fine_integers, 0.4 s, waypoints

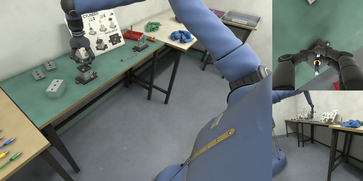R 934 -150 891, 1 0 -100, -80 -60 -1, 0, tips 0 -13 160, 15 1 156, -15 14 161. Base. Camera 276 383 1420, 34 -64 -69, -87 -50 4
93364,-15032,89141,-28031,14060,-110,0,0,-1299,15973,1517,128,15620,-1517,1421,16142,0,0,0

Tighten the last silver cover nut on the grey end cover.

92974,-15165,89118,-26424,16942,-52,0,0,-1504,15944,1517,316,15613,-1517,1619,16137,-12,6,-2
